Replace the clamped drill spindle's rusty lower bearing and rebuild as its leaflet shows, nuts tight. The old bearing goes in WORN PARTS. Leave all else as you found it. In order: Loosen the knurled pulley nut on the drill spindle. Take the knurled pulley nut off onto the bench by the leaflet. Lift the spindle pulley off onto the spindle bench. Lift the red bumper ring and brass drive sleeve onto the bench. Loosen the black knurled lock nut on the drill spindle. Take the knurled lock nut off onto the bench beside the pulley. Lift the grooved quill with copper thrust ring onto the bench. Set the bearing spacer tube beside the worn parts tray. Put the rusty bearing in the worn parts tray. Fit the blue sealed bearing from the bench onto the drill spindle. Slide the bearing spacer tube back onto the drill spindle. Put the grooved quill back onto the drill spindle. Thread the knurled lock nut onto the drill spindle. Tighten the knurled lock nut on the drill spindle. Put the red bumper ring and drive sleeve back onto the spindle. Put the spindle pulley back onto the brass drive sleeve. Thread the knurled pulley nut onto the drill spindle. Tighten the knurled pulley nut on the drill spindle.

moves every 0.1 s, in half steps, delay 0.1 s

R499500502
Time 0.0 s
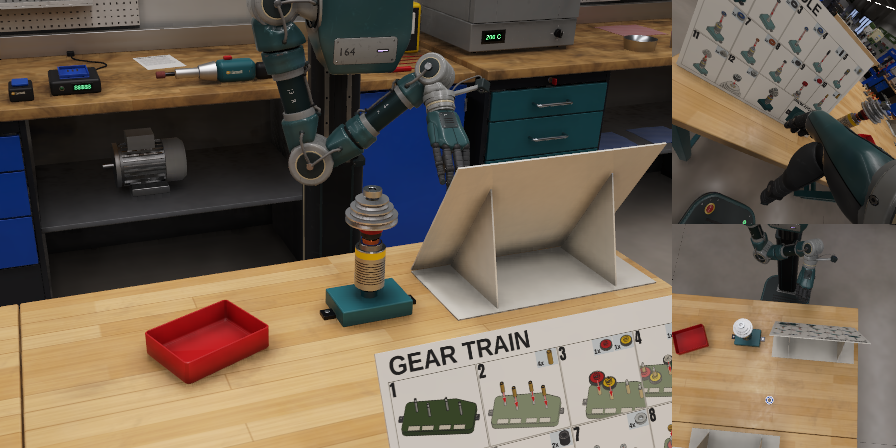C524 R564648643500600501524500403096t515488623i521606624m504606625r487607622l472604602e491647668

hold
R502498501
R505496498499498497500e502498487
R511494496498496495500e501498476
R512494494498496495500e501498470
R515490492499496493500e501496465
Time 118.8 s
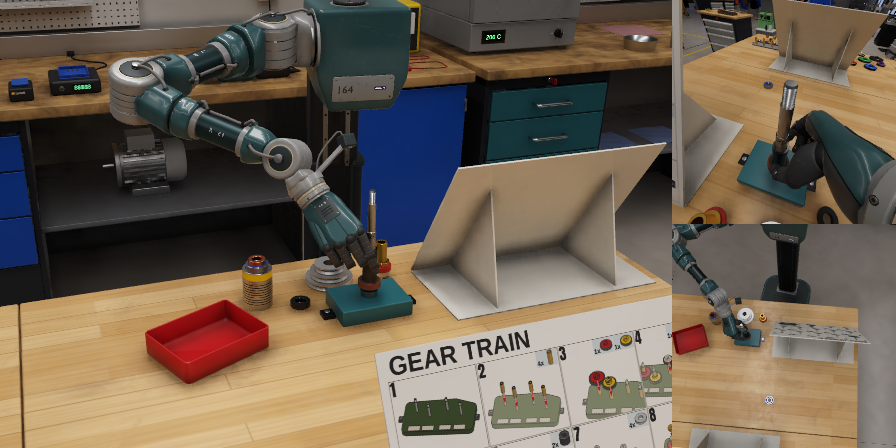C524 R518655561547587517535500406016t515525624i515569625m506544574r490540566l478539560e414595610

Rt500502499i500497499m500500499
Rt501507498i501494498m500500497r500500497l501500498
Rt501513496i502489496
Ri502489496m500500497r500500497l501500497
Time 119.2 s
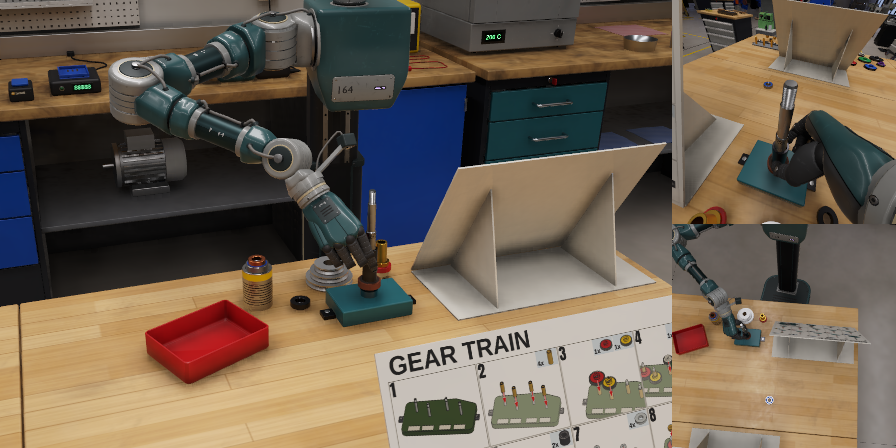C524 R518655561547587517535500406011t515528624i516564625m506544573r490540565l479539559e414595610

Rt502516496i502487496m500500497r500500497l501500497
Rm500500497
Rm500500497r500500497l500500498
Rm500500497r500500497l500500498
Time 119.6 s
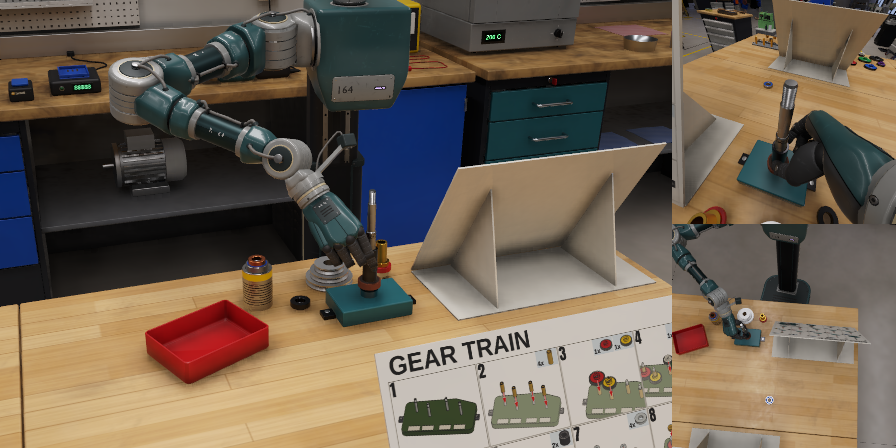C524 R518655561547587517535500406010t515529624i516563625m506544569r491540561l479539555e414595610

Rm500500497l500500498
R504490502m500500497r500501497l500501498
R504478502
R502460501m500500497l500501498e495478502
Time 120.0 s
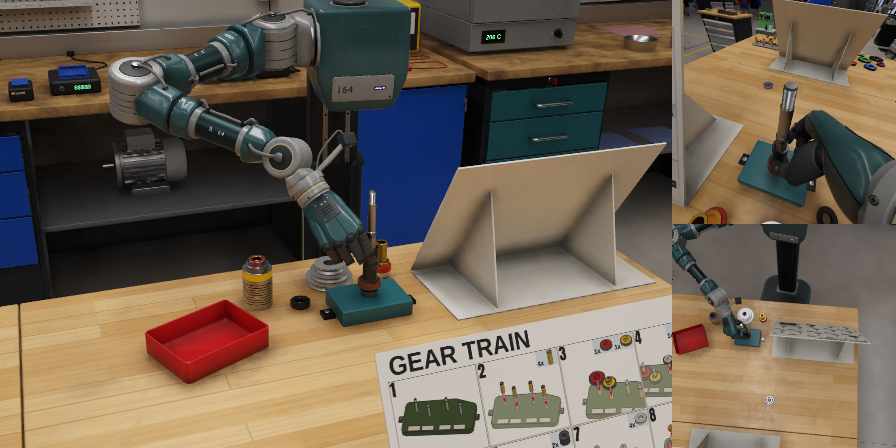C524 R518654561547587517535500406010t515528624i516563625m506544565r491540558l479540553e414594610

R501438503r499501499e495468502
R503420504e491464505
R503410504
R503406504m500501500r500501499l500501499
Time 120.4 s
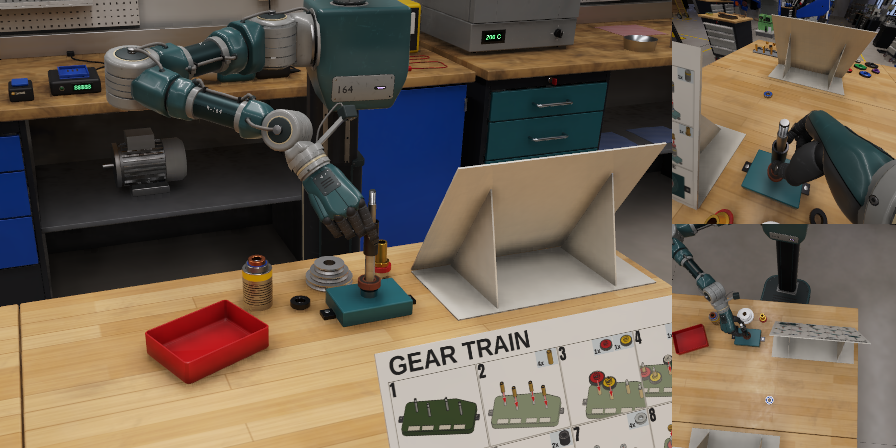C524 R518640561547587517535500406010t515528624i516563625m506544563r490541557l479541551e413589610

R501406503
R501406503
R502408505e498462504
R488418506500506500500
